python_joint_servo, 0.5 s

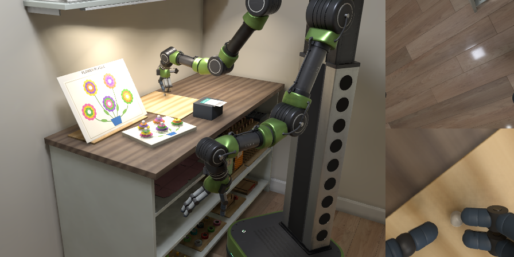R joints 61 29 67 -16 -59 -154, 365 -778 831, 0 1 -100, -12 99 1, 21, tips 0 -19 129, 12 19 131, -12 18 131. L joints 16 18 73 2 -114 -15, 565 325 766, 32 -11 -94, -95 -7 -31, 126, tips 0 75 145, 12 -74 147, -12 -74 147. Torso joints 628. Base. Camera 1011 1373 1538, -33 -86 -39, -94 35 1
right.servo_j([1.059, 0.505, 1.164, -0.287, -1.033, -2.680])
right.gripper.move(0.021)
right.move_thumb(0.000, -0.019, 0.129)
right.move_index(0.012, 0.019, 0.131)
right.move_middle(-0.012, 0.018, 0.131)
left.servo_j([0.276, 0.321, 1.278, 0.032, -1.993, -0.258])
left.gripper.move(0.126)
left.move_thumb(0.000, 0.075, 0.145)
left.move_index(0.012, -0.074, 0.147)
left.move_middle(-0.012, -0.074, 0.147)
torso.move(0.628)
base.move(0.000, 0.000, 0.000)

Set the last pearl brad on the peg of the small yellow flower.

right.servo_j([1.063, 0.504, 1.157, -0.286, -1.014, -2.687])
right.move_thumb(0.000, -0.020, 0.130)
right.move_index(0.012, 0.018, 0.131)
